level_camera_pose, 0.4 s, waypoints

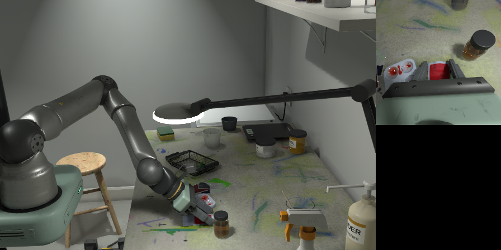R 33 682 1108, 73 68 3, 4 0 -100, 55. Base. Camera 698, -1 34 94, 100 4 0
R508671527573568503504500400055 B500500500

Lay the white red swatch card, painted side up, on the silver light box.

R508666527573569503504500400051
